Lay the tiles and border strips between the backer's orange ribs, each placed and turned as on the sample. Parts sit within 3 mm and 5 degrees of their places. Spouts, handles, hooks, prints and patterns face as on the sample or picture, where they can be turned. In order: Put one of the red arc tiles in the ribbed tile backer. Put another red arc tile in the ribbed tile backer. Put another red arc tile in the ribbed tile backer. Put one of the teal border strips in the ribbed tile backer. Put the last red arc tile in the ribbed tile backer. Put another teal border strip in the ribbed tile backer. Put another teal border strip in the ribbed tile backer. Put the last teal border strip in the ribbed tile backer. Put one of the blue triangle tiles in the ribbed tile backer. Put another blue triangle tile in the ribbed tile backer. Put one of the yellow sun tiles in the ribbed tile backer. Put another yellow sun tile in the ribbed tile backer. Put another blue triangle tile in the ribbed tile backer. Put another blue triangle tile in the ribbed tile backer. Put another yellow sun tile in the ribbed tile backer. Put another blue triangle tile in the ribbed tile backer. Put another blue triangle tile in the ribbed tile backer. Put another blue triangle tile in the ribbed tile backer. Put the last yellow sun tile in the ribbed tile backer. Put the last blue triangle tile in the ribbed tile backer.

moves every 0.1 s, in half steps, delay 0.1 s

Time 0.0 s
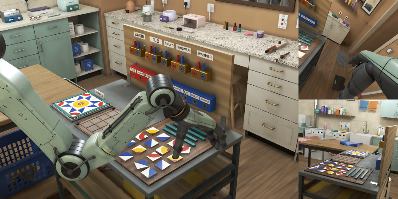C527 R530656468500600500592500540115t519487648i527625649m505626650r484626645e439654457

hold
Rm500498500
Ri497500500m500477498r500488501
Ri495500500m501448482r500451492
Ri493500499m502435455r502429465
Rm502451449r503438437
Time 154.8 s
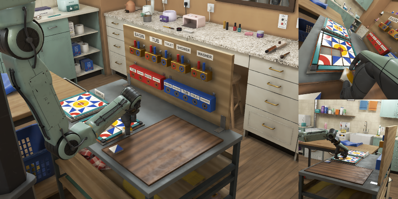C527 R464715594498600499484500599025t522526629i522586631m508554575r487551567e419667501

R448500541502464503500
R448498541500464503500
R447498542500464503500
R448500541501466504500
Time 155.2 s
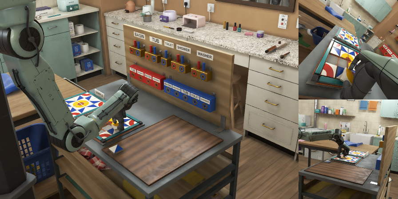C527 R452715603497600499458500591025t522526629i522586631m508554575r487551567e422665509

R455504537502470503500
R460506530501474502500
R471512521501480502500
R482516513501488502500
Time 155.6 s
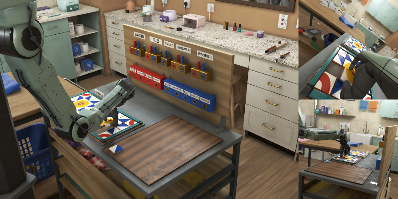C527 R442715611496600498438499578025t522526629i522586631m508554575r487551567e424662518

R493514507501494502500
R500508503
hold
hold
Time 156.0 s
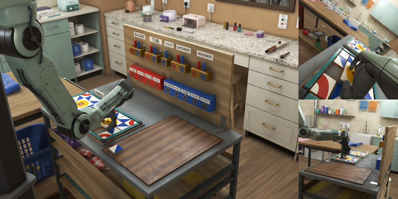C527 R439718613495600498433498574025t522526629i522586631m508554575r487551567e425661521

R499500498
hold
R500502500
hold
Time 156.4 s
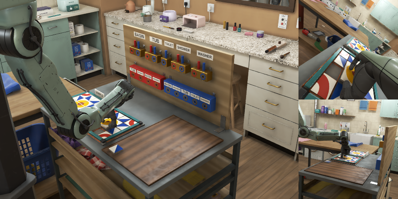C527 R439719613495600498433498574025t522526629i522586631m508554575r487551567e425661520

hold
R500498500
hold
hold
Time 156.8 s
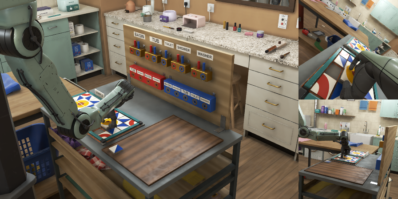C527 R439719613495600498433498574025t522526629i522586631m508554575r487551567e425661521

R502510499500502500500
R500518497
R500514497500502500500
R500506500
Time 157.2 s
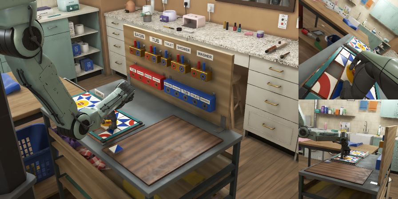C527 R439721613495600498434498575025t522526629i522586631m508554575r487551567e424661520

hold
hold
Rt501507498i501493499r500501500
R500498500t500502499i500498499
Rt500499500i500501500r500499500
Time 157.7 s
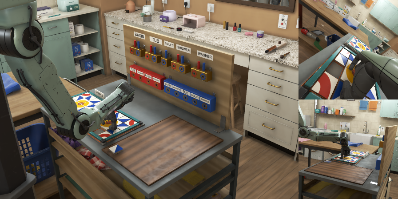C527 R440721613495600498434498575025t522526629i522586631m508554575r487551567e424661520

R500498500r500499500
R500492500t500498500i500501500
R500486497t500498500i500503500m500499504r500499504
R505482482m500499507r500499506
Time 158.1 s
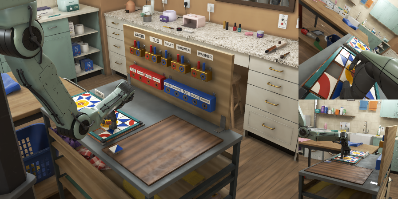C527 R440720613495600498434498575027t522524629i522587631m508554575r487550567e424661520

R511480463500502500500m500501508r500500508
R519478440502502499500m500500507r500499507
R524480419500504497500m500500507r500499506
R528490407500504497500r500499504
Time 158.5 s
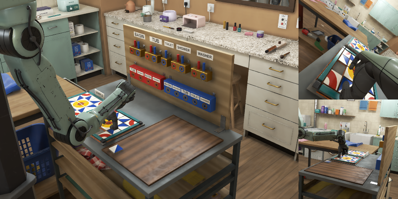C527 R443716603496600499435498576029t522523629i522590631m508553585r487549576e423664514

R530498400500504497500m500500504
R530502400500504497500
R530504403502502499500
R525514411502502499500
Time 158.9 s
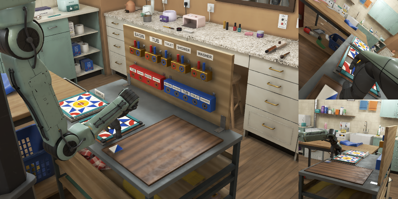C527 R449715582498600501438497578029t522523629i522590631m508553589r487549579e417668499

R521526426499502498500
R516530447499502498500
R511526468499502498500
R506522484
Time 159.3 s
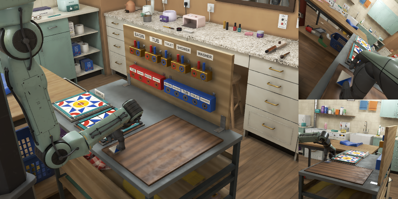C527 R453720568498600503439497579029t522523629i522590631m508553590r487549579e411669491

R501518494
R500510500
R500504500
hold
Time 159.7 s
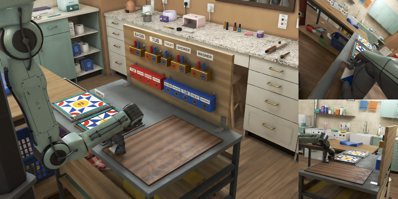C527 R454723566499600502439497579029t522523629i522590631m508553590r487549579e411669490

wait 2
R501500502t500502500i500497500
Rt500504500i500495500
R501500502
Rt500505500i500495500
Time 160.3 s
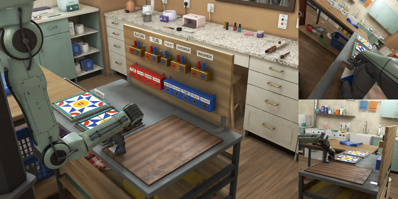C527 R454723566499600502439498579025t522525629i522587631m508553590r487549579e411669490

R500496500t500502499i500498499
R500492500t500504498i501496498m500499498r500500498
R500484500m500499496r500500497
R500478503t500506498i501494498r500500496
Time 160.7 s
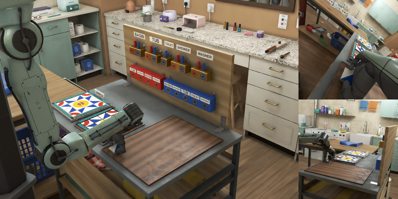C527 R454722566499600502439498579025t522525629i522586631m508552589r487549578e411669490

R492474513i501493498m500500496r500500496
R482472530498498501500t501507498m500500496r500500497
R469478549498496501500i501492498m500500496r500500497
R458484566498496501500t501508498i501491497m500500496r500501497
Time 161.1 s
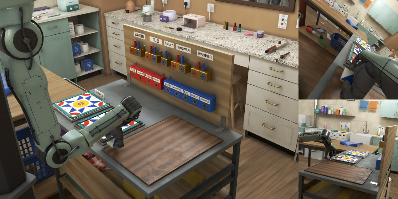C527 R451716571499600501438498579024t522526629i522586631m508552583r487549574e412669491

R453492575498496504500
R450496579500494503500t500509498i501490497m500500496r500501497
R449500580500494503500
R449500580501496504500t500509497m500501497r500501497
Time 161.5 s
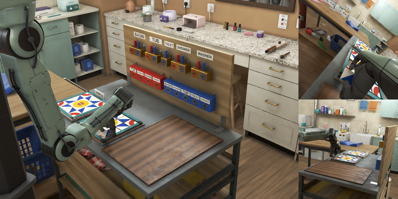C527 R441715587497600499435499576025t523525629i522586631m508552579r487550570e415668498

R456502573501496504500
R462506561
R473514541501498502500m500501499r499501499
R484518526
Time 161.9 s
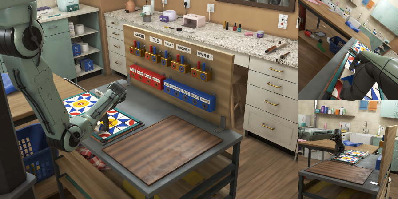C527 R431716602495600498433498574025t523525629i522586631m508553577r487551568e417666508

R492514513
R497508502
R500504500
hold
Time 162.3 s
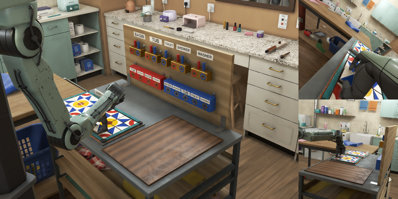C527 R430718605495600498433498574025t523525629i522586631m508554576r486551567e418665510

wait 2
R499502498
hold
R500500500
hold
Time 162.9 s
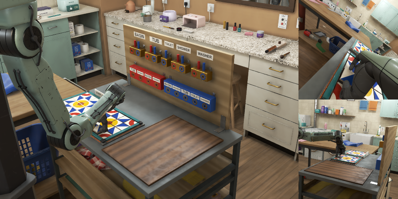C527 R430719605495600499433498574025t523525629i522586631m508554576r486551567e417665510

R500500500
R502510499496498505500
R502518499494496509500
R502514499
R501506502
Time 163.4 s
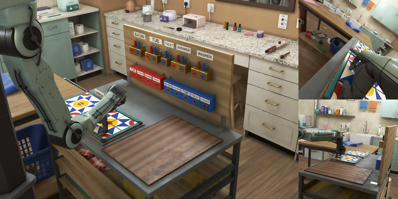C527 R430721604492600496432497573025t523525629i522586631m508554576r486551567e419665512

hold
hold
Rt499507498i501493497
R500498500t500502499i501497499
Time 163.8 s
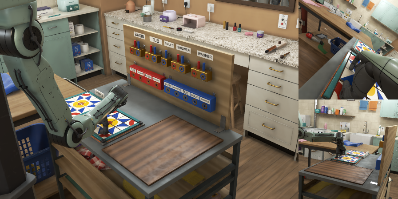C527 R430721605491600496432497573025t523525629i522586631m508554576r486551567e419665512

Rt500499500i500501500
R500498500
R500492500t500498500i499501500
R500482500t499497500i499503500m500499504r500499503
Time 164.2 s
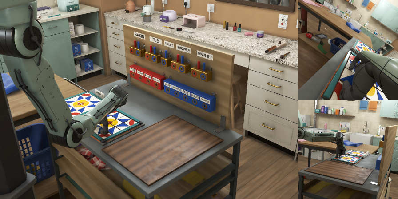C527 R430721605491600496432497573026t523525629i522587631m508554576r486551567e419665512

R500470497t500498500m500500507r500499506
R498456494m500500507r501499506
R495442486i500501499m500500507r501499507
R494432477i500500499m500499506r500499506
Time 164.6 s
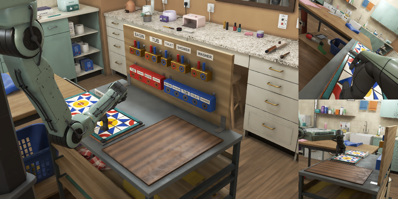C527 R430715604491600496432497573030t522522629i522589631m508554582r486550573e419665512

R491426467t499501500m500499505r500498505
R489424456r500499503
R488430448m500500502
R486436446
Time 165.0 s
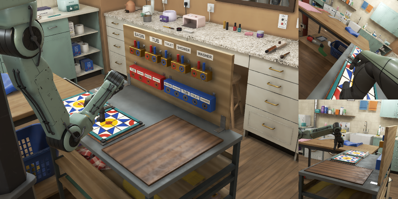C527 R428699597492600497432496573029t522523629i522589630m508552588r486548579e417666508

R486446449
R489458454
R492472464
R494482477
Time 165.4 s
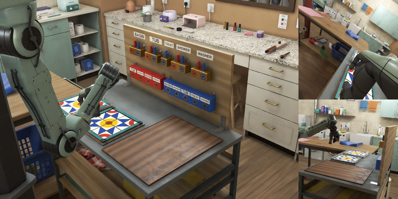C527 R425687586492600497432496573028t522523629i522589630m508553590r487548579e415667502

R496490488
hold
hold
hold
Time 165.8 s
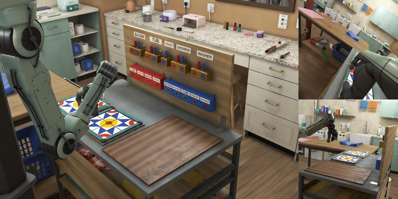C527 R424684582491600496432497573028t522523629i522589630m508553590r487548579e414668501

hold
hold
hold
hold
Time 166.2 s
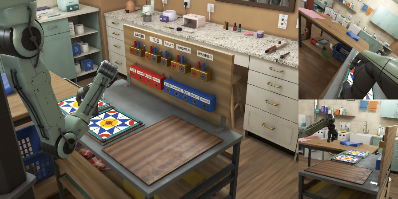C527 R424684583491600496432497573028t522523629i522589630m508553590r487548579e414668501

hold
hold
hold
hold
